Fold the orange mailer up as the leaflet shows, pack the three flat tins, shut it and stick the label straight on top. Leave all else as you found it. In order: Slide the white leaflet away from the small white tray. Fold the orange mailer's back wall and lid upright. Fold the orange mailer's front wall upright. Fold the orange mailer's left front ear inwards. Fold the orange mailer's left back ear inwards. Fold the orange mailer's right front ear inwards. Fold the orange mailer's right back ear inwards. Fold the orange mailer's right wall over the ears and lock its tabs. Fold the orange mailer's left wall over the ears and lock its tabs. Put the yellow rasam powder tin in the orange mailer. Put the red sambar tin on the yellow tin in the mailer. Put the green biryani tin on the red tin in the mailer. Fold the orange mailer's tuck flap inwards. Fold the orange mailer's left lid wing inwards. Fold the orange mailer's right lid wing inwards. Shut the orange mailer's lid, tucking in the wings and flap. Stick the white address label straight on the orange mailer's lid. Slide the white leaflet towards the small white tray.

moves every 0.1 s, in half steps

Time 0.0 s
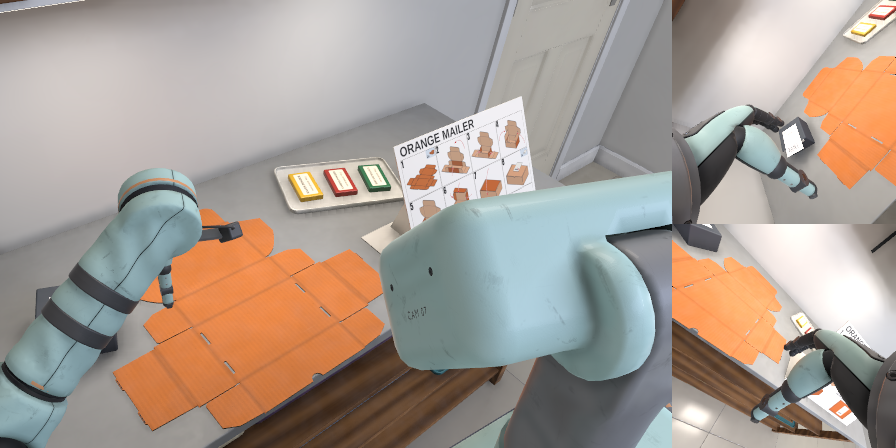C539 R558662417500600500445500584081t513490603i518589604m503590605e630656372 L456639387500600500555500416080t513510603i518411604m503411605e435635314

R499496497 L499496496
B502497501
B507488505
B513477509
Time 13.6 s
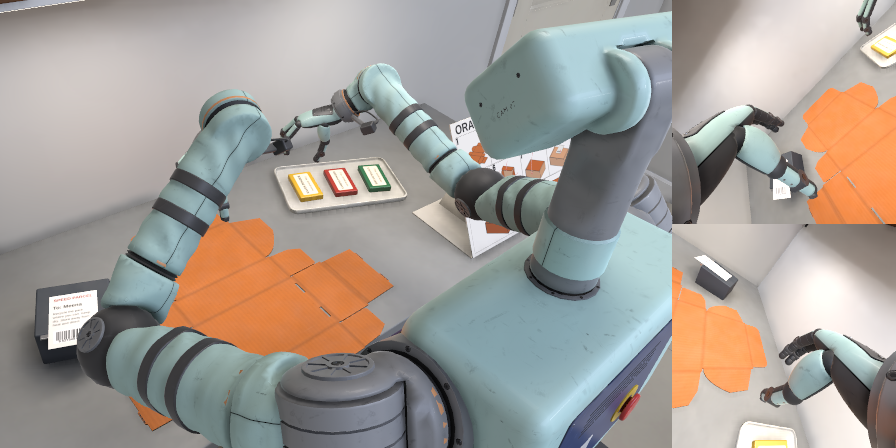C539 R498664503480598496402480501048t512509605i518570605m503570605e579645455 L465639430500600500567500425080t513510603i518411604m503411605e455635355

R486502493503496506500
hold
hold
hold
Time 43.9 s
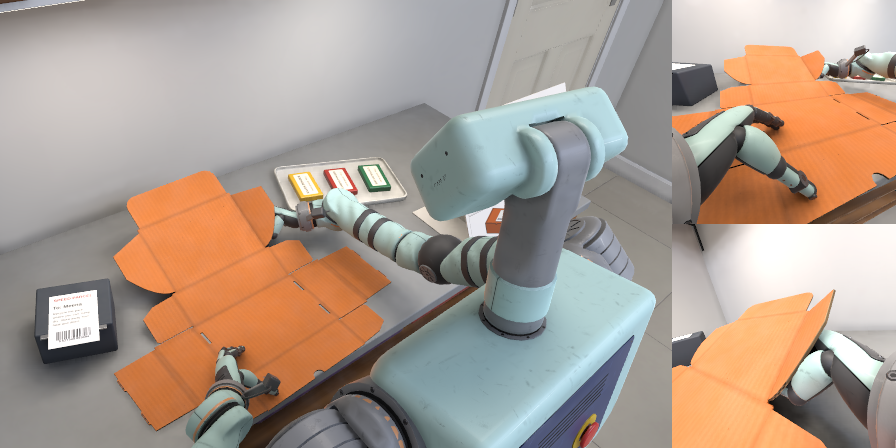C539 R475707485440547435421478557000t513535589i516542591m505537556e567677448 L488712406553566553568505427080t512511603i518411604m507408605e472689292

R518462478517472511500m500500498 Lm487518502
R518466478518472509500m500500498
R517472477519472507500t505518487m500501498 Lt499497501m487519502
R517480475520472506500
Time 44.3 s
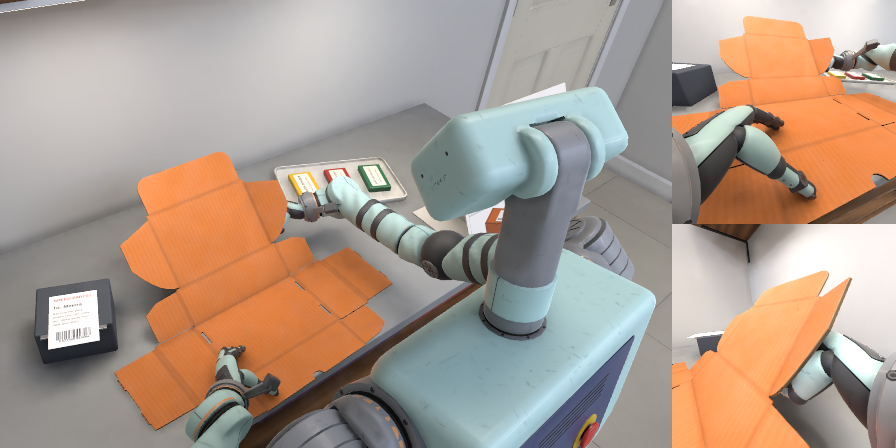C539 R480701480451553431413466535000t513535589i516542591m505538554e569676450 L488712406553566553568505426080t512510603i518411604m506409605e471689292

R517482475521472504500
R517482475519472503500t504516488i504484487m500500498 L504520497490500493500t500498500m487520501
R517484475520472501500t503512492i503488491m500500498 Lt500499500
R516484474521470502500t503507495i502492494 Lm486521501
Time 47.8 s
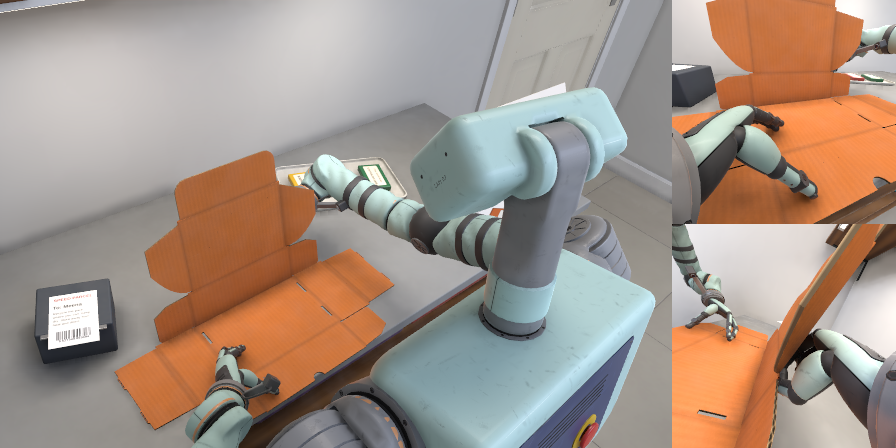C539 R490700468488578438419457461000t513534590i516542591m506538551e561664455 L488712407553566554567506426080t513511603i518411604m505410605e472689292

R527506557517500520500t501500499i501500499
R535506559523498521500m500499502e491442522
R537504546524498519500t501500499m500498504e510478519 L505518496m487523501
R525500526516498513500m500498505e519504510 L505498496
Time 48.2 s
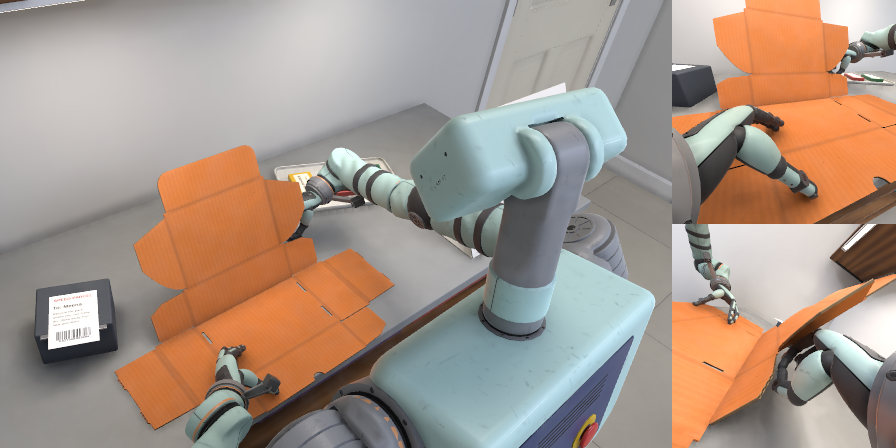C539 R496702481476583450426450454000t514533590i517543591m506538552e560655459 L488712407553566553567506426080t513511603i518411604m505410605e472689292

Rm500499504e510506503 L505480494
L505486494m491520500
Rm500500502 L502496496m497510499
R503496495 Lm499503500
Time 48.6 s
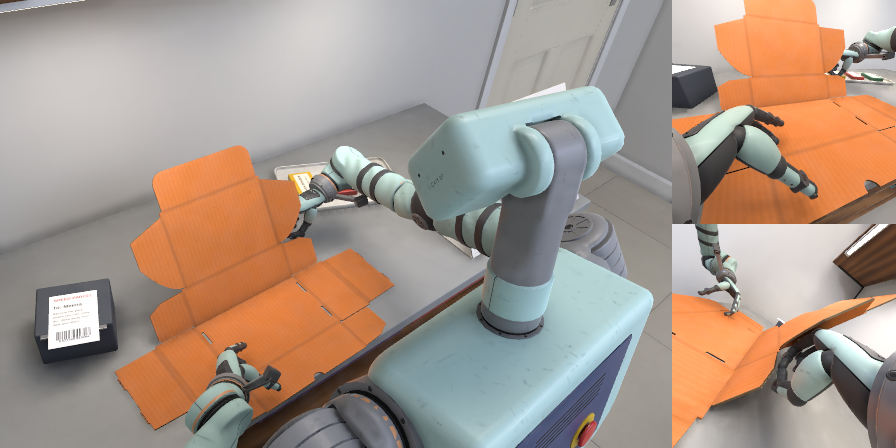C539 R497703482475584452428450452000t514533589i517543591m506537556e562656459 L489709406554567551568501426077t513511603i518411604m494430606e470688293

Re498500499 Lm498496500
L503498499m499495501
Lm499489500
Lm500489500
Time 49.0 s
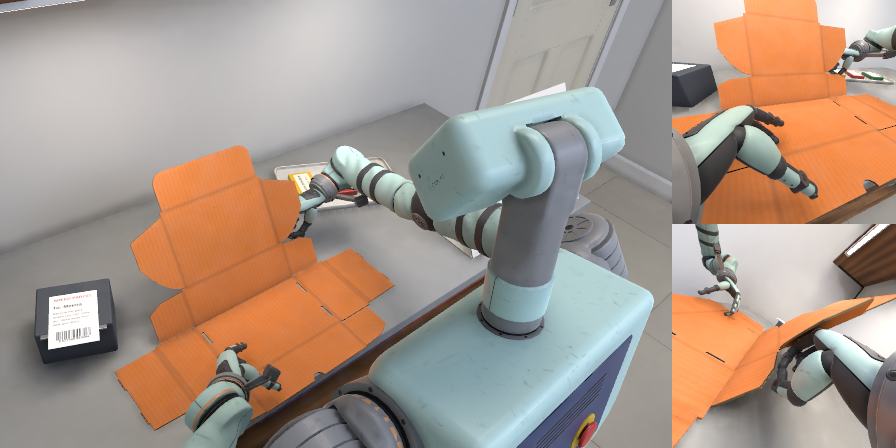C539 R497703482474584452428450452000t514533589i517543591m506537557e562656459 L489709406555567550568500426079t513511603i518411604m494427607e469688293

Rt501502500 Lm501487499
Lm502486498
R505498496 Lm502487498
Lm505494499
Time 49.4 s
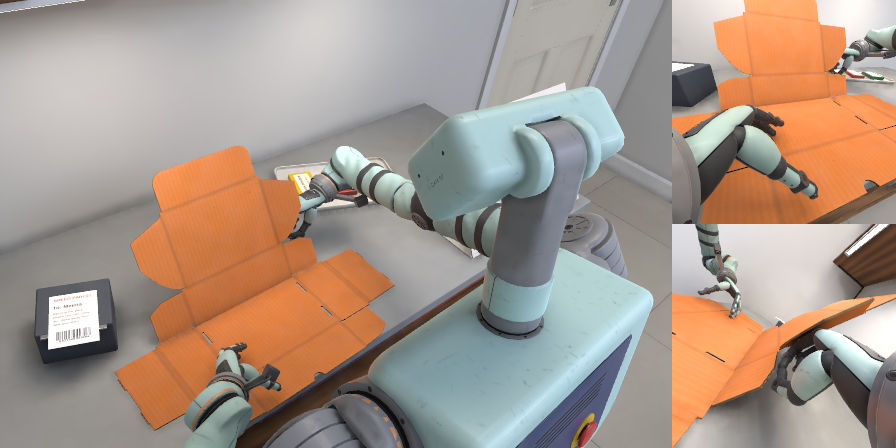C539 R497703482475584452428450452000t514534590i517543591m506537557e562656459 L489709406555567550568500426080t513511603i518411604m496410605e469688293

Lm505500500
Lm506502501
hold
R520498508508498502500t500499500i500501500 L500498504502506505500t499490501i500505501m502506500
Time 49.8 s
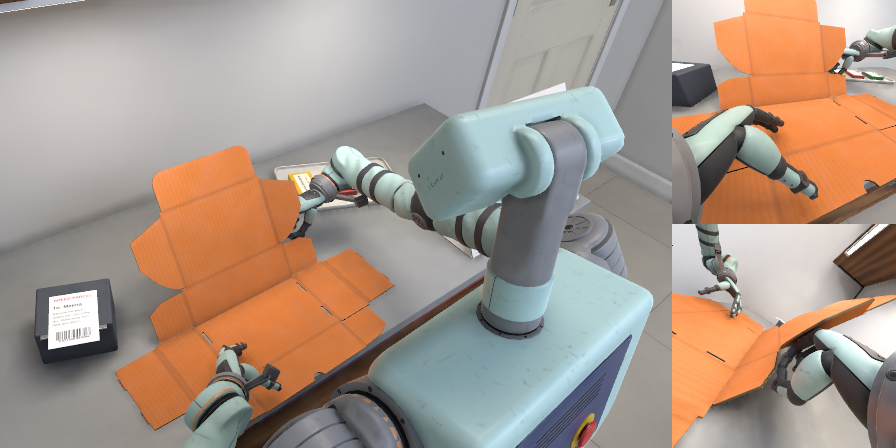C539 R497703482475584452428450452000t514534590i517543591m506537557e562656459 L489709406555567550568500426080t513511603i518411604m503410605e469688293

R552498530520496506500t499489502i499510502m500500502 L495496513502520514500t499488501i500511501m501512500
R575498537528496508500t498479503i498522502m500500505 L493496519501528521500t500492501i500512501m500511500
R583498532530500507500t498479501i497525500 L492496520500528522500t500495500i500504500m500505500
R578496507525510504500t499485500i497518499 L493496521500530522500t500497500i500503500m500504500
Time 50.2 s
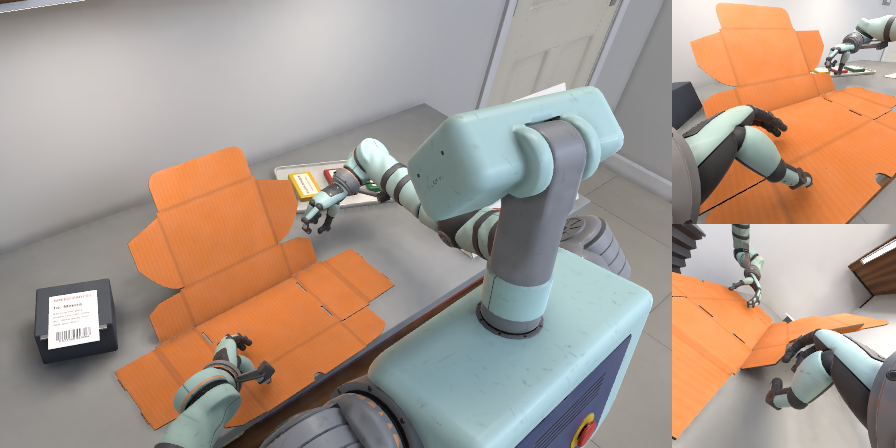C539 R511703490472591468430458442020t513516592i515562593m506536561e579668461 L487709410553574541553509415066t513500605i518423606m503421605e459682299

R565494471513524500500t499492498 L492496520502530522500t500491501i500504501m500502500
R555492447505530498500 L491494518502530522500t500498500i500501500
R549492440502532496500t500499499i499500499 L493494519500530522500t500493500i500503500m500502500
R543494439499534497500t501500500 L492496520500528522500t501486499i500508500m500505500
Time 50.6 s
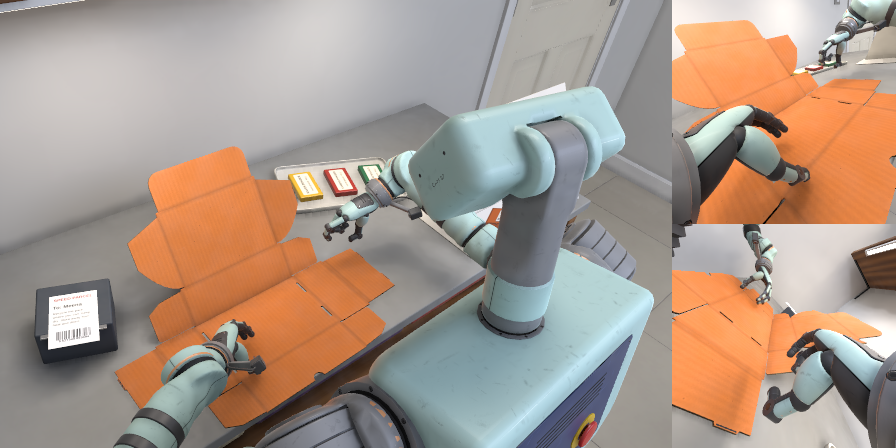C539 R524702481469593483418464455032t512509591i513570592m506537562e605683451 L485709414548583529529517406057t513494605i518425606m503423605e449672309

R540494437499534497500 L492496520501528521500t500501500i500498500m500501500
R527496426501532498500e559542431 L492496519501530521500t500507500i500497500
R510500413500530500500e538544423 L493496519501530523500
R491502405499528502500e520542418 L493496519501530523500
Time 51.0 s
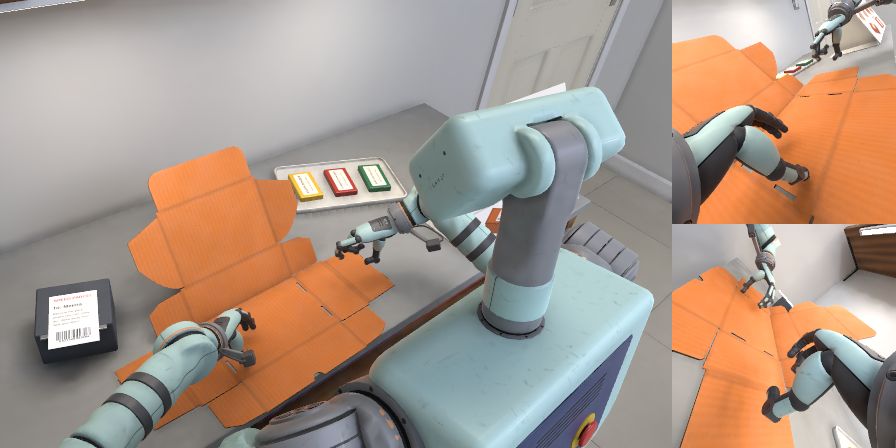C539 R529702465467594492409466477032t513509591i513570591m506537562e619693436 L483709419539590520504520402058t513495605i518425606m503425605e442663318

R479504401499524502500e503540416 L493494519501530521500
R476506399499522502500e492540412 L493494519501530521500
R473506400499524502500e484538406 L494496520501530523500
R473506400499524502500e479532394 L494496520501528523500
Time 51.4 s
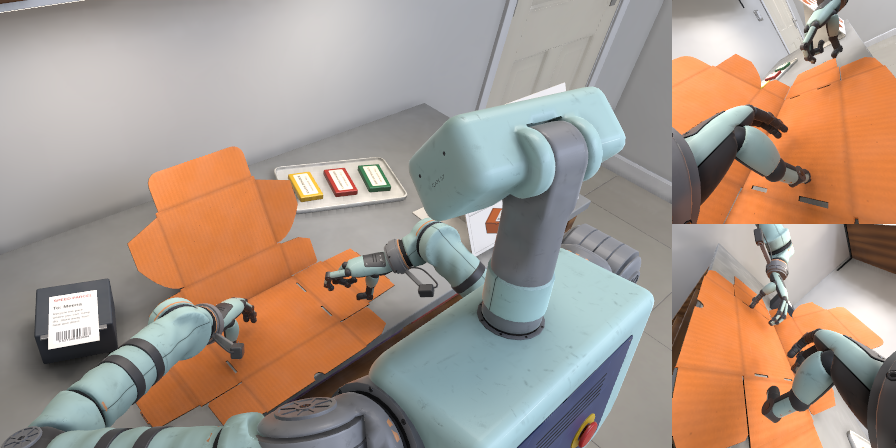C539 R524704444465594499407465495032t513509591i513570591m506537562e618702415 L481709423527595513478520405060t513497605i518425606m503425605e439654328

R474504403499522502500e485520400 L494496520501528521500
R474504403499522502500e499508420 L494496520500530522500
R475506401501524503500e506502433 L494496520501530523500
R473508405501522503500e502500445 L496496521501530523500
